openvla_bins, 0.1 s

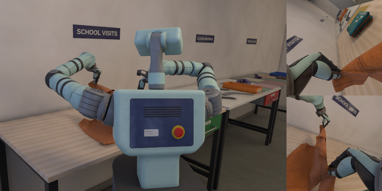R -24 -8 1254, -36 90 26, -18 -34 92, 0, tips 10 29 105, 17 39 104, 5 41 106. L -296 -86 1513, -20 85 49, -40 39 -83, 0, tips 12 -31 106, 18 -40 105, 5 -41 106. Base. Camera 1336, 5 -97 -24

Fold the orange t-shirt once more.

125 129 124 128 128 128 0 128 128 128 128 128 128 128 128 128 125 129 124 128 128 128 0 128 128 128 128 128 128 128 128 128 131 124 128
